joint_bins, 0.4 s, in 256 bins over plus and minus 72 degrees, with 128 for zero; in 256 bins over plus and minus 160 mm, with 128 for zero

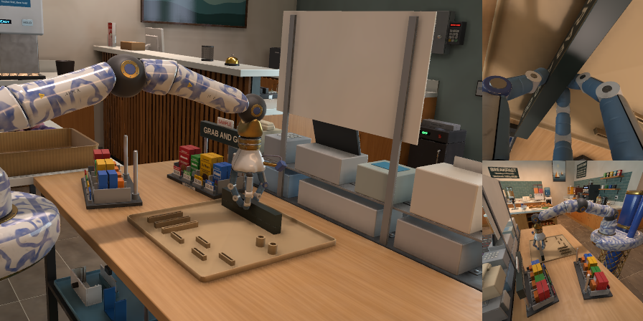R joints -5 67 -27 47 26 71 164, 691 -58 49, 0 0 -100, -100 0 0, 17, tips 0 -26 146, 9 7 147, -9 7 146. Torso joints 536. Base. Camera -60 -1055 491, 57 78 -25, 81 -58 5

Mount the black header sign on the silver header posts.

126 117 127 130 125 137 124 4 128 128 128 128 128 128 128 128 128 128 128 128 128
